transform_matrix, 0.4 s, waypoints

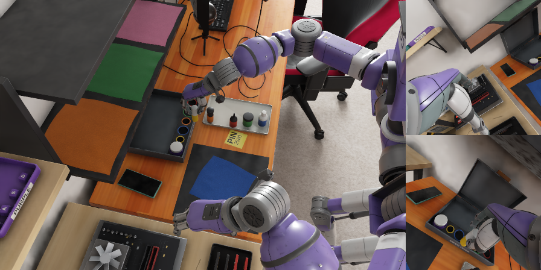R 660 -165 153, -1 0 -100, 100 0 -1, 15, tips 15 31 124, 24 60 125, 6 61 125, -10 42 56. L 509 315 362, 0 0 -100, -100 0 0, 96, tips 15 12 123, 21 -106 124, 4 -106 125, -13 -107 122. Base. Camera 447 596 1128, 14 -56 -82, -97 -22 -1
right matrix: 0.000 1.000 -0.007 0.660 1.000 0.000 0.001 -0.165 0.001 -0.007 -1.000 0.153; gripper: 0.015; thumb: 0.015 0.031 0.124; index: 0.024 0.060 0.125; middle: 0.006 0.061 0.125; ring: -0.010 0.042 0.056
left matrix: 0.000 -1.000 0.000 0.509 -1.000 0.000 0.001 0.315 -0.001 0.000 -1.000 0.362; gripper: 0.096; thumb: 0.015 0.012 0.123; index: 0.021 -0.106 0.124; middle: 0.004 -0.106 0.125; ring: -0.013 -0.107 0.122
base: 0.000 0.000 0.000

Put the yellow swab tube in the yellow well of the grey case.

right matrix: 0.000 1.000 0.000 0.704 1.000 0.000 0.000 -0.119 0.000 0.000 -1.000 0.128; gripper: 0.000; thumb: 0.016 0.045 0.120; index: 0.023 0.054 0.123; middle: 0.005 0.054 0.122
left matrix: 0.000 -1.000 0.001 0.509 -1.000 0.000 0.000 0.315 0.000 -0.001 -1.000 0.362
